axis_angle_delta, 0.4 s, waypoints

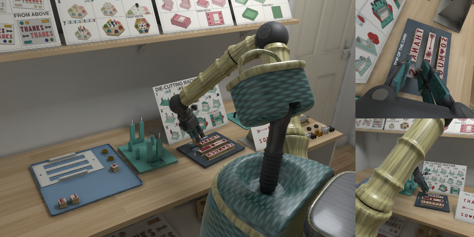R 643 -498 95, -9 -52 -85, -99 16 0, 26. Camera -225 672 914, 58 -68 -45, -75 -66 3

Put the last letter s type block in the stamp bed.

position: 0.4 -2.2 -0.8; rotation: -0.50 0.26 0.83 0.7; gripper: 0.0
